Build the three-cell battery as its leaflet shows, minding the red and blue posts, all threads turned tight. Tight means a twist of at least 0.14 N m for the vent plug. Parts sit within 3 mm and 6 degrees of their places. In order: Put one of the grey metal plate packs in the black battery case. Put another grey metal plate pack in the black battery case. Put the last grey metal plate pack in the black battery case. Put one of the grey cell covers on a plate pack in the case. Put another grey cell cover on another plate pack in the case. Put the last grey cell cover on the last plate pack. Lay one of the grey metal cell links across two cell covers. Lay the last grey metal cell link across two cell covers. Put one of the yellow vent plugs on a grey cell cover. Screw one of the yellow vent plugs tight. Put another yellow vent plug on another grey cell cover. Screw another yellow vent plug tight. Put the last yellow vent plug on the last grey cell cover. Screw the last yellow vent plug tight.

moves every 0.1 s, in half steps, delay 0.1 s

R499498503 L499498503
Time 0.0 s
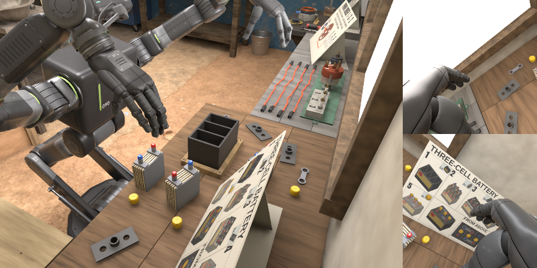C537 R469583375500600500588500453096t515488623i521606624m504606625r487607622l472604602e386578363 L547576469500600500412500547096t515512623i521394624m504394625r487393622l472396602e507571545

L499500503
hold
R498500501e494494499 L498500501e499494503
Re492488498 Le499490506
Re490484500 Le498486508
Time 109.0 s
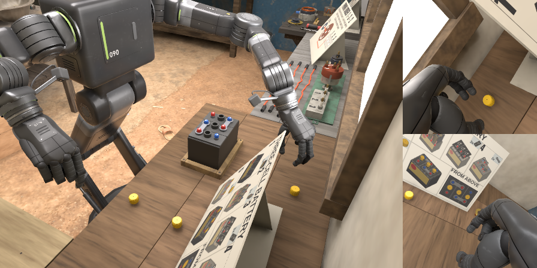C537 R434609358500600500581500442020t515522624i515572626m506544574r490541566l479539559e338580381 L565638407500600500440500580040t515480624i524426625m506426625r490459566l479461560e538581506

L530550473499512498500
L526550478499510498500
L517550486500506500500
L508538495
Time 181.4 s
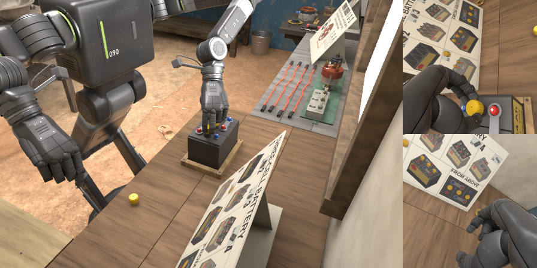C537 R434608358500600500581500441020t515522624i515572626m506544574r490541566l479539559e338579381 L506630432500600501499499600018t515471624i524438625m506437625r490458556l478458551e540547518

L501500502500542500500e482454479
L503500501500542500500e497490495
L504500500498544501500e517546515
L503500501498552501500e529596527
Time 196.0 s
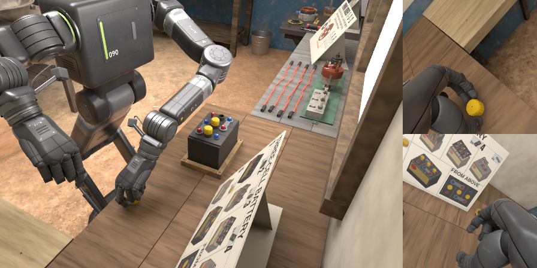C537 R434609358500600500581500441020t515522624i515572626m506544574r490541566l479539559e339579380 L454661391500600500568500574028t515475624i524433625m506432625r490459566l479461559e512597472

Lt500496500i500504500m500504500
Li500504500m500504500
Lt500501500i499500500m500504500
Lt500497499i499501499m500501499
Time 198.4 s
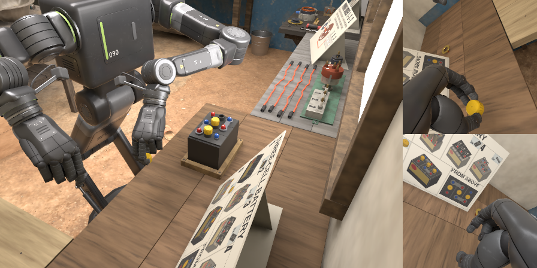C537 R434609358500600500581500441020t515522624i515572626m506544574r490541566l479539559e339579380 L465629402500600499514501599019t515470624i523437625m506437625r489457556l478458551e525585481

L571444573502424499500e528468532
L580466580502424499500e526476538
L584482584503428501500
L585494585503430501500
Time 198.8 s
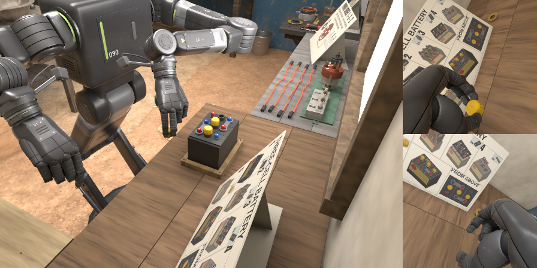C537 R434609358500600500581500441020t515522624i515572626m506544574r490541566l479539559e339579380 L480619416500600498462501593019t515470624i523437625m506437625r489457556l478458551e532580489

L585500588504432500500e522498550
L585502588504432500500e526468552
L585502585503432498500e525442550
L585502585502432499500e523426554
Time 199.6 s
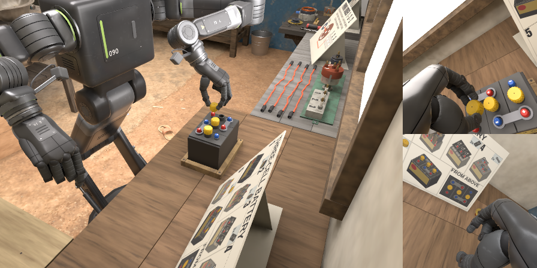C537 R434608358500600500581500441020t515522624i515572626m506544574r490541566l479539559e338579381 L513620450500600499403501525019t515470624i523437625m506437625r489457556l478458551e541564513

L527540528503474501500e502488506
L511530510e500500496
L502518503
hold
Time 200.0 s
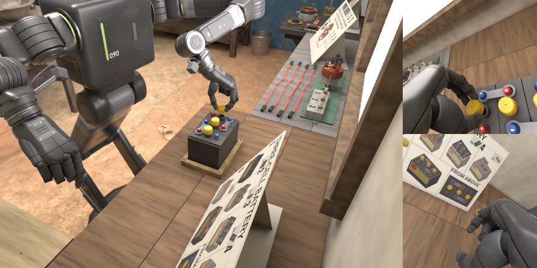C537 R434609358500600500581500441020t515522624i515572626m506544574r490541566l479539559e339580381 L518627455500600500400500508019t515470624i523437625m506437625r489457556l478458551e542560516

hold
hold
L501504502
L501508502
L501510502
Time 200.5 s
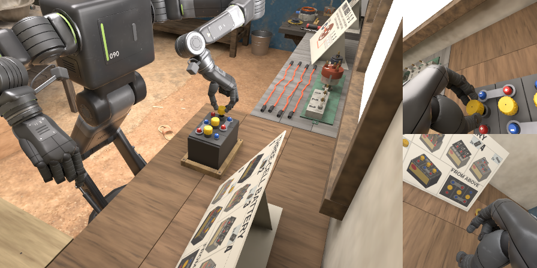C537 R434609358500600500581500441020t515522624i515572626m506544574r490541566l479539559e339581380 L518627455500600500400500509019t515470624i523437625m506437625r489457556l478458551e542560516

L501510502500504500500
L501506502500526500500
L501504502500554500500
L501504502498584501500e505486589
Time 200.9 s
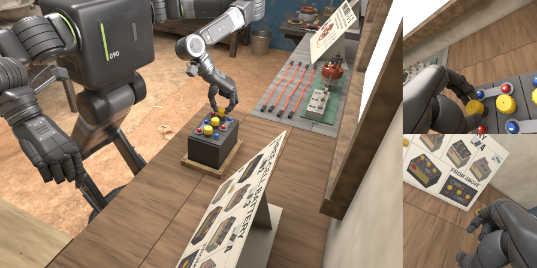C537 R434609358500600500581500441020t515522624i515572626m506544574r490541566l479539559e339581380 L518629455500600500401500515018t515471624i523437625m506437625r489457556l478458551e542561517

L501504502501606502500
L501502502501616502500e492486624
L501504502500616500500
L501504502498604501500e483476585
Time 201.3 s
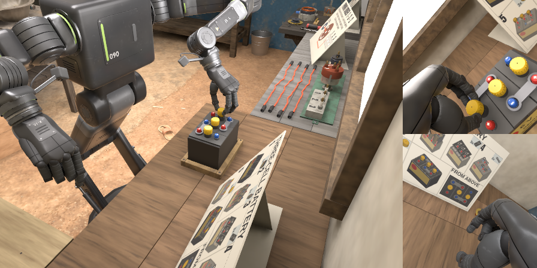C537 R434608358500600500581500441020t515522624i515572626m506544574r490541566l479539559e339581380 L518629455500600501431499572018t515471624i523437625m506437625r489457556l478458551e542558537

L499504503498590501500
L501504502499580503500e488460522
L501504502499572503500
L501502502498562501500
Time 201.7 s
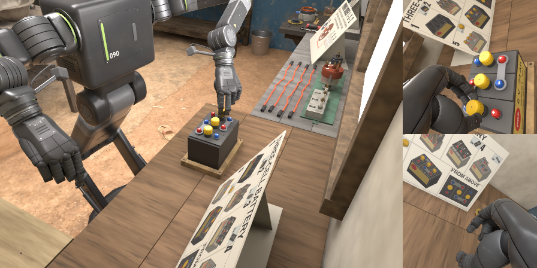C537 R434608358500600500581500441020t515522624i515572626m506544574r490541566l479539559e339581380 L517629455501600501483500599018t515471624i523437625m506437625r489457556l478458551e539552549

L503504501500556500500e502506496
L503504501500558500500
L503504501501564502500t500484496i499510497
L503504501499570503500
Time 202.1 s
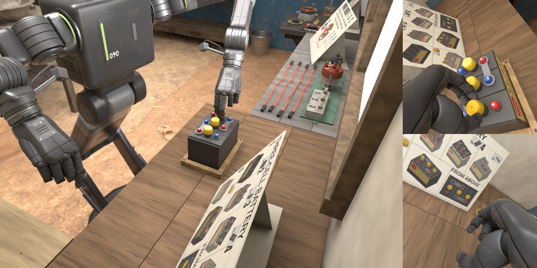C537 R434609358500600500581500441020t515522624i515572626m506544574r490541566l479539559e339581380 L518629455501600500530499595018t516471624i523437625m506438624r489457556l478458551e539551548

L501502502499578503500
L501504502498590501500
L500504500500604500500e515528426
L500504500501616502500
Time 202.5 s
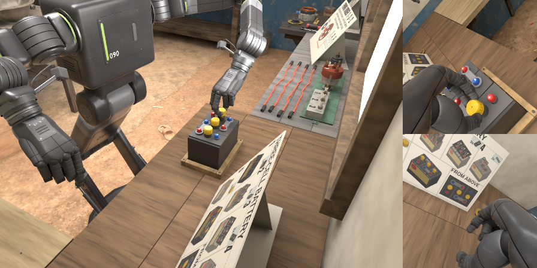C537 R434608358500600500581500441020t515522624i515572626m506544574r490541566l479539559e339581380 L518629455500600500574500567018t515471624i524438625m506437625r489457556l478458551e541560543

L500504500501620502500e506512394
L500504500501618502500
L500504500500618500500
L501504502500618500500e487500402
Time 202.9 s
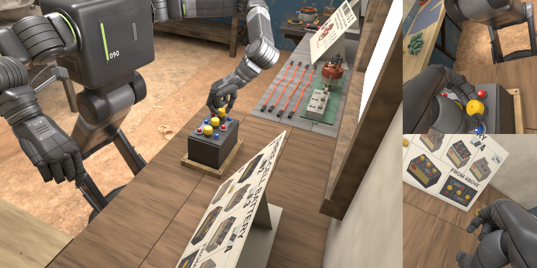C537 R434608358500600500581500441020t515522624i515572626m506544574r490541566l479539559e339580380 L518629455500600500600500494018t515471624i524438625m506437625r489457556l478458551e543563524

L501502502500616500500
L500502500502582499500
L500502500503538501500
hold
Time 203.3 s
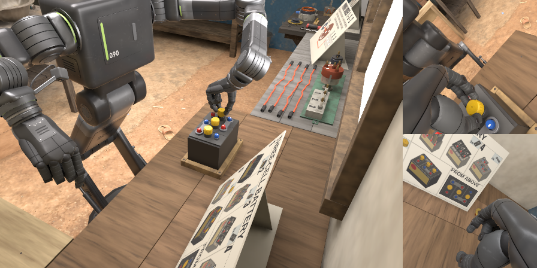C537 R434609358500600500581500441020t515522624i515572626m506544574r490541566l479539559e339580381 L517629455500600500570500429018t515471624i524438625m506437625r489457556l478458551e540563508

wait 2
Lt500490497i499506498m500504499
Lt500498500i500501500m500501500
Lt500501500i500499500m500499500
Lt500501500i500498500m500498500
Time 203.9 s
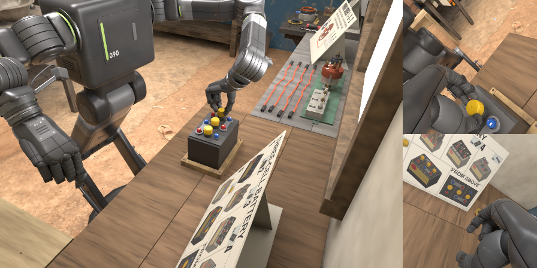C537 R434609358500600500581500441020t515522624i515572626m506544574r490541566l479539559e339580380 L518629455500600501567501426019t515471624i524437625m506437625r489457556l478458551e540563507

Lt500502500i500498500m500498500
Lt500502500i500497500m500497500
L501498502t500504500i500495500m500496500r500502502l500501502
Lt500503500r500501504
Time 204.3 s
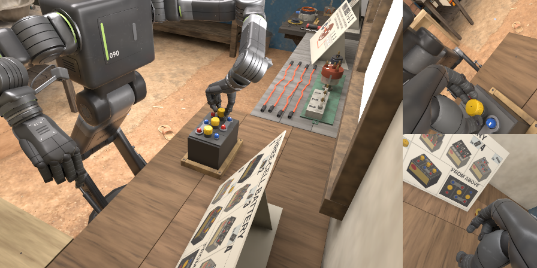C537 R434609358500600500581500441020t515522624i515572626m506544574r490541566l479539559e339580380 L518629455500600501567501426025t515474624i524434625m506434625r489457556l478458551e540563507

Lr501503505l501502506
Lm500499500r500501506l501501503
L501498502499498498500l501502503
L501498502499492498500i499500500m500499500r500499503l501501503
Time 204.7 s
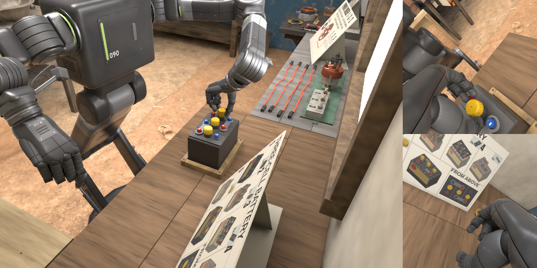C537 R434609358500600500581500441020t515522624i515572626m506544574r490541566l479539559e339580380 L518629455500600501567501426031t515476624i524430625m506431625r490460562l478460556e540563507

L501498502500480500500r500500502
L499498503500462500500r500500502e506500525
L502498503498440501500l500500501
L502498503498414501500r500500501l500500501e513502565
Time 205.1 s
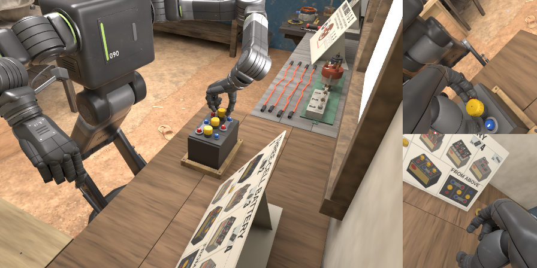C537 R434609358500600500581500441020t515522624i515572626m506544574r490541566l479539559e339580380 L518629455501600500580500439031t515477624i523430625m506430625r490460565l479461559e540563509

L502498503498394501500
L499500503500386500500e508494594
L499498503500384500500
L501498502500384500500e496482602
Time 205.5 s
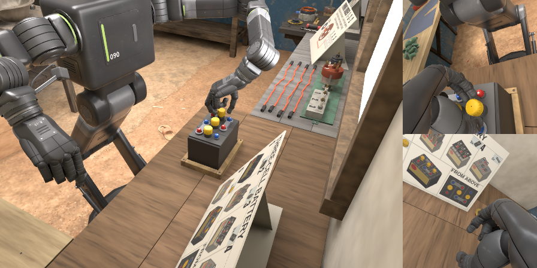C537 R434609358500600500581500441020t515522624i515572626m506544574r490541566l479539559e339581380 L518629455501600500600499498031t515477624i523430625m506430625r490460566l479461559e543564525

L501500502498386501500
L501498502497392499500e486470585
L499500503497398499500e483452558
L500498500497416499500
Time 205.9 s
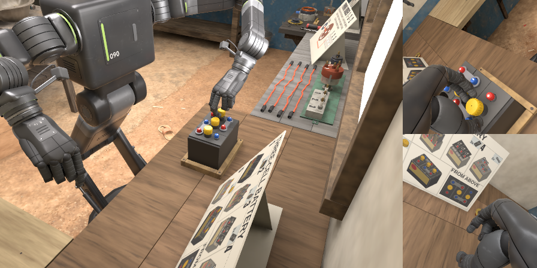C537 R434608358500600500581500441020t515522624i515572626m506544574r490541566l479539559e339581380 L518629455500600501566499576031t515477624i523430625m506430625r490460566l479461559e541560543

L500498500498434501500
L500498500500444500500
L499500503500446500500e492472503
L499500503500446500500
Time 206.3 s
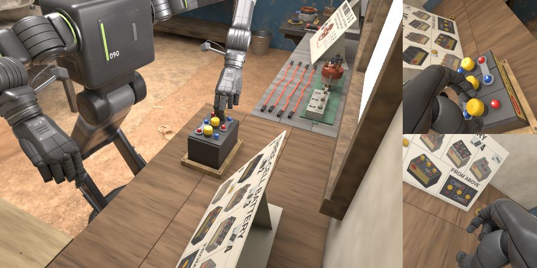C537 R434609358500600500581500441020t515522624i515572626m506544574r490541566l479539559e339581380 L518629455500600501525499597031t515477624i523430625m506430625r490460566l479461559e539550547

L501500502500442500500
L502498499500440500500
L502498499500436500500
L503498501500424500500
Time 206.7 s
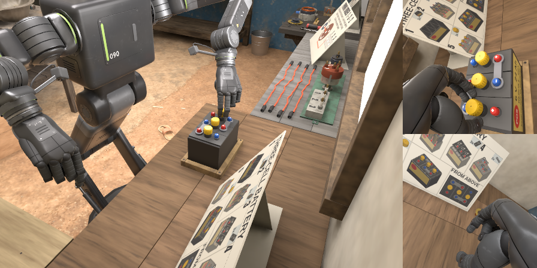C537 R434608358500600500581500441020t515522624i515572626m506544574r490541566l479539559e339581380 L517629455500600501485499599031t515477624i523430625m506430625r490460566l479461559e539550548

L503498501499408498500
L502498499499394498500e518518413
L502500499499386498500
L502500499500384500500e505508371
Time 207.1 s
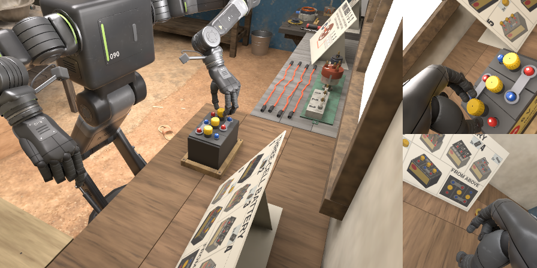C537 R434609358500600500581500441020t515522624i515572626m506544574r490541566l479539559e339581380 L518629455500600500428500569031t515477624i523430625m506430625r490460566l479461559e541556539

L502500499500386500500t500498500i500501500m500501500
L500500500502416499500t500494500i500505500m500504500
L499502503503460501500
Lt500495500i500505500m500504500
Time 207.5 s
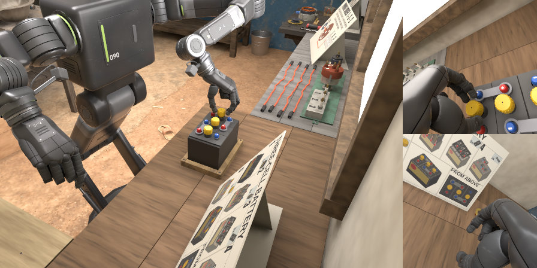C537 R434609357500600500581500441020t515522624i515572626m506544574r490541566l479539559e339581380 L518629455500600499400500510026t515473625i523433625m506432625r490460566l479461559e542559517

Lt500495500i500505500m500504500
L501500502502500499500t500501500i500501500m500504500
Lt500498499i500502499m501500500
Lt501491498i499504499m500502499r500500499l500500499
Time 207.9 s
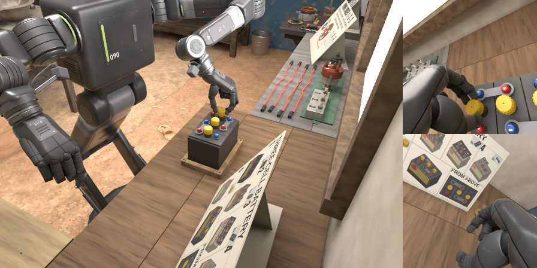C537 R434608358500600500581500441020t515522624i515572626m506544574r490541566l479539559e339581380 L518629455500600500400500508022t515472625i524436626m506436626r490460566l479461559e541559515

L501500502t501484496i499507498m500504498r500500497l501500497
Lt501486496m500505498
Lm500506498r500500497l501499497
Lt501487496i499507498r500500497l501499497
hold
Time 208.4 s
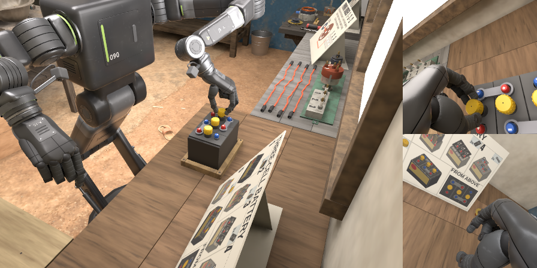C537 R434609358500600500581500441020t515522624i515572626m506544574r490541566l479539559e339581380 L518629455500600500400500509019t515470624i524436625m506436625r490460563l479461556e541559515

L501500502t501486496r500500497l500500498
hold
L501502502500520500500r500499497l500500498
L501502502500546500500e506486543
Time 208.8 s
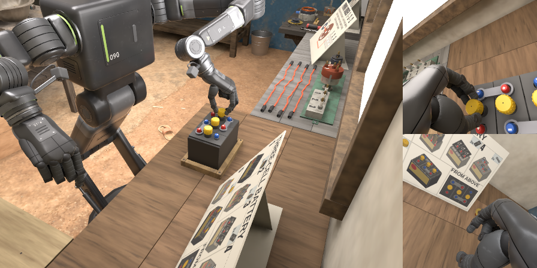C537 R434609358500600500581500441020t515522624i515572626m506544574r490541566l479539559e339581380 L517629455500600500400500509019t515470624i524436625m506436625r490460559l479460553e541559515

L502502503499576503500i499508498r500499498l500499499
L504502502499600503500t502484495m499507497r500499498l500499499e501484609
L501502502500614500500t502482495i499509498m499508497
L501502502500618500500m500507497r499499499l500499499e487490617
